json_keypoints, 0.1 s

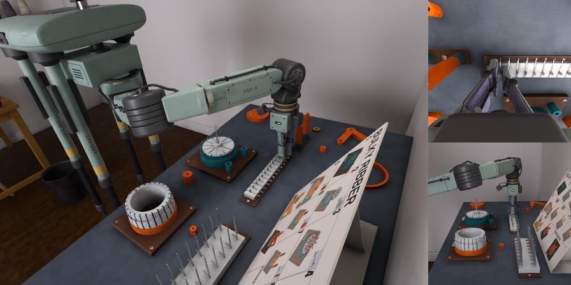R 730 166 38, 0 0 -100, 0 -100 0, 6. Base. Camera 983 -438 516, -55 62 -55, 79 60 -11
{"arm": {"points": [730.7, 166.0, 158.0, 730.4, 178.7, 38.0, 730.3, 153.2, 38.0]}, "base": [0.0, 0.0, 0.000]}

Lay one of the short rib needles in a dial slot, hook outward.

{"arm": {"points": [730.6, 166.0, 157.7, 730.3, 179.9, 37.7, 730.2, 152.1, 37.7]}, "base": [-0.1, 0.0, 0.000]}
